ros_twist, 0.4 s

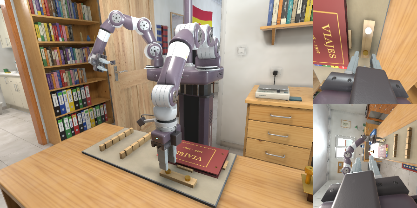R 412 -204 351, 32 94 -13, 26 -22 -94, 26. L 560 305 61, -1 0 -100, 100 5 -1, 36. Base. Camera 959 629 415, -71 -64 -29, -65 75 -6

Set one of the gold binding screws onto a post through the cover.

right_twist: {linear: {x: 0.000, y: 0.000, z: 0.000}, angular: {x: 0.00, y: 0.00, z: 0.00}}
right_gripper: {position: 0.026}
left_twist: {linear: {x: 0.003, y: 0.003, z: -0.002}, angular: {x: 0.00, y: 0.00, z: 0.00}}
left_gripper: {position: 0.036}
cmd_vel: {linear: {x: 0.000, y: 0.000}, angular: {z: 0.000}}
